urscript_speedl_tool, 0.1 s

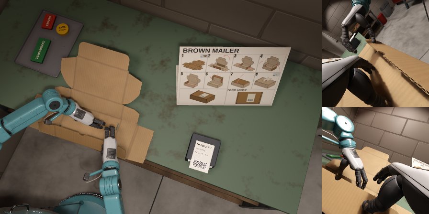R -218 1282 251, -28 80 54, 24 -48 84, 61, tips 16 10 124, 21 85 126, 4 86 125. L -299 1338 336, 6 99 12, -92 1 40, 94, tips 15 7 124, 20 -102 125, 2 -101 125. Base. Camera 2173, 0 96 29, 100 0 0

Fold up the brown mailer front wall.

speedl(in_tool([-0.034, 0.014, 0.044, 0.03, -0.08, 0.05]), a=5) # right
rq_move(127) # right
set_thumb([0.000, 0.000, 0.000]) # right
set_index([0.000, 0.000, 0.000]) # right
set_middle([0.000, 0.000, 0.000]) # right
speedl(in_tool([0.000, 0.000, 0.000, 0.00, 0.00, 0.00]), a=5) # left
rq_move(13) # left
set_thumb([0.000, 0.000, 0.000]) # left
set_index([0.000, 0.000, 0.000]) # left
set_middle([0.000, 0.000, 0.000]) # left
set_base([0.000, 0.000, 0.00])
